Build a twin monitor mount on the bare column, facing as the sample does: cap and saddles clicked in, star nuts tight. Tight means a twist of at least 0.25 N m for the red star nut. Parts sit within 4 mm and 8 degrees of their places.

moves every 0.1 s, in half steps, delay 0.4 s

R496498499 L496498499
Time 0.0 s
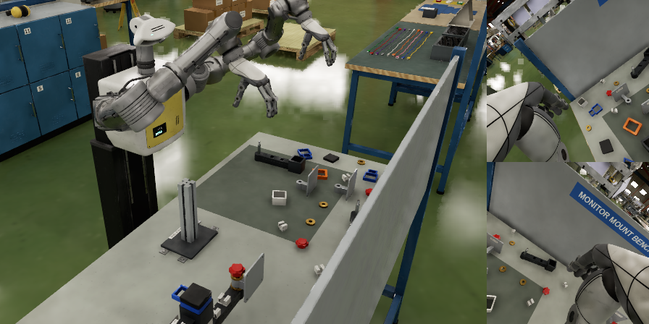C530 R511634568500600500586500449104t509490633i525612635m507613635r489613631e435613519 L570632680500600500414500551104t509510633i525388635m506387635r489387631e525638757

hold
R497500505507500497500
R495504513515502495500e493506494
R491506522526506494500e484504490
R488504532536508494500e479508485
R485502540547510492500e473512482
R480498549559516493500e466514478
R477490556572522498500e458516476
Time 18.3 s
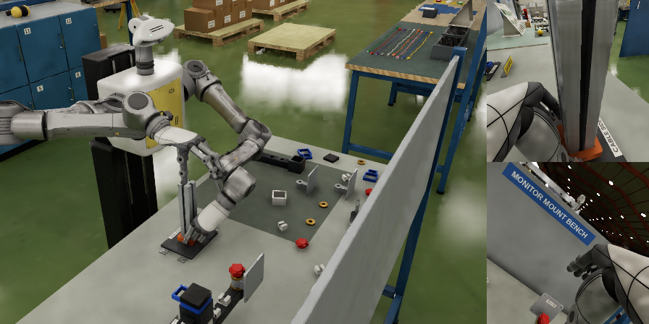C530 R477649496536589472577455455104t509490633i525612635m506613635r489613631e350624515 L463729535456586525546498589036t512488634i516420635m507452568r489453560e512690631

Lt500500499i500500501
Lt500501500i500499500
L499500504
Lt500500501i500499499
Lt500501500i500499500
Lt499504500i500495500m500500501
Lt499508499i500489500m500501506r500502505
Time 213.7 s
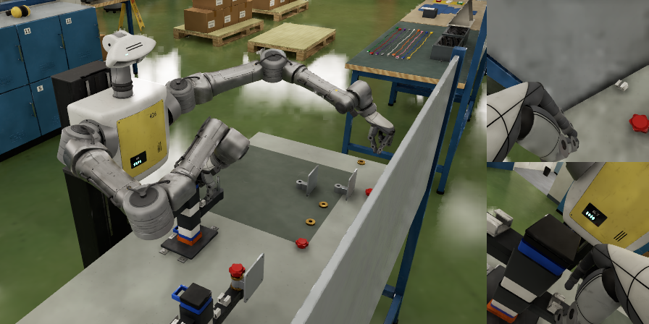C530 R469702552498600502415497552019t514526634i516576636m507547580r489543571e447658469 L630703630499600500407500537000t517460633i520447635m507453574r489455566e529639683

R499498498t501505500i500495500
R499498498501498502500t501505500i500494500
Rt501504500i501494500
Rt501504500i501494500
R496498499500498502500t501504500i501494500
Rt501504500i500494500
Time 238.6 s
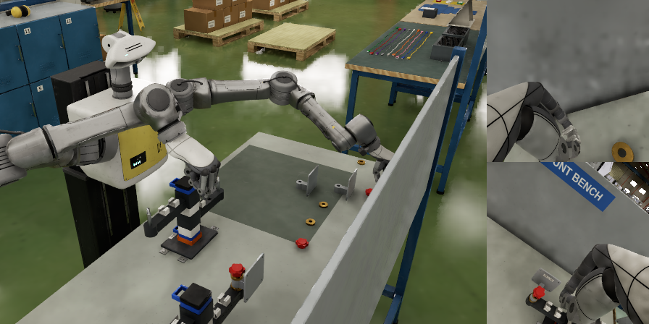C530 R479648473500600501586500449000t520552627i518558635m507548570r489546562e374617458 L628717596503600500401502513009t516466634i517431635m507451568r489453560e538653664

Rt501503497i504488497m500501497r500501498 L500500500t502473490 B464550501
Rt500497500i502497500m500501497r500501498 Lt502472490 B464550500
Rt499494502i501503501m500501499r500501500 Lt502472490 B465547500
Rm500499504r500499503 Lt502472489 B468543501
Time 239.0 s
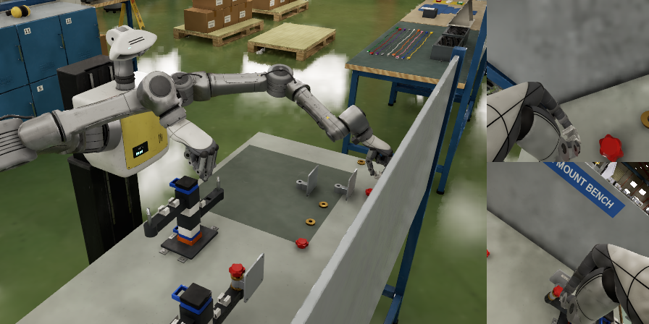C530 R477647497500600500586500449000t519548627i518555635m507549566r489547558e372617479 L626716620502600499401502513009t516466634i517431635m507451568r489453560e536653686

Rm500498506r500498505 Lt502472489 B473537501
Rt504521492i504477490m499498507r500498505 Lt502472489 B480528501
Rt509542476i509457469 Lt502473489 B488517500
Rt511549464i514452455m500500501r500501500 Lt502473489 B495507500
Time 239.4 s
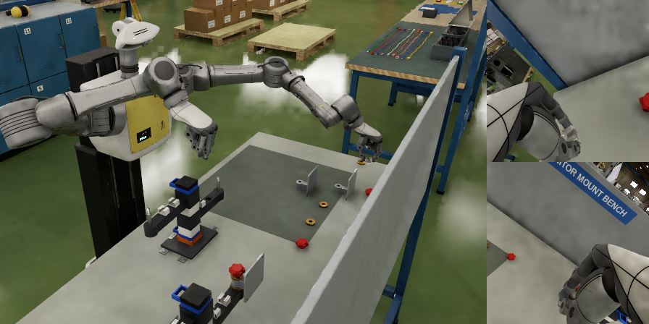C530 R475647523500600500586500450000t517541629i519556636m507550565r489547558e370617505 L624716646502600499401502513009t516466634i517431635m507451568r489453560e533653712

Rt510541470i513456463m500500497r500501497 Lt502473490
Rt507532477i511460471 Lt502473490
Rt505521484i509463478m500500497r500501497 Lt502473490
Rt503514490i507470486m500501497r500501498 Lt502473490
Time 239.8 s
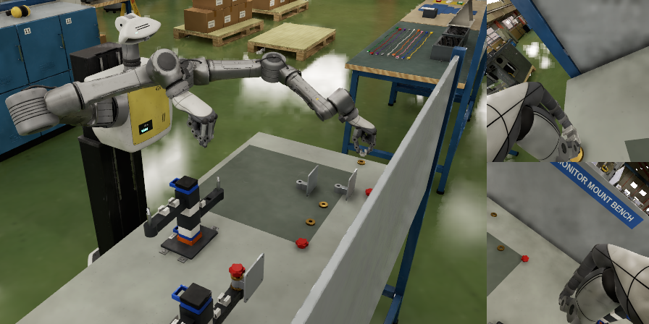C530 R475647534500600500586500450000t518547629i518554635m507548572r489545563e370617515 L623717657502600499401502513009t516466634i517431635m507451568r489453560e533653721

Rt502508494i505478492r500501498 Lt502473490
Rt501503498i504488497m500501497r500501498 Lt502473490
Rt500497501i502497500m500501497r500501498 Lt502473490
Rt499494502i501503501m500501499r500501500 Lt502473490
